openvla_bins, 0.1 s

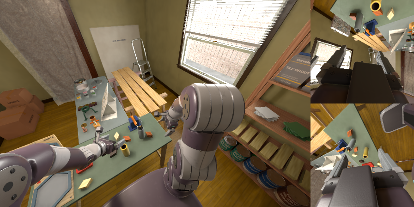R 61 146 647, -24 60 77, 19 80 -57, 94. L -237 212 611, 18 3 98, -97 -18 18, 94. Base. Camera 1810, 0 -74 -68

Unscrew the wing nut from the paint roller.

116 129 141 126 127 119 255 128 128 128 128 128 128 255 128 128 128
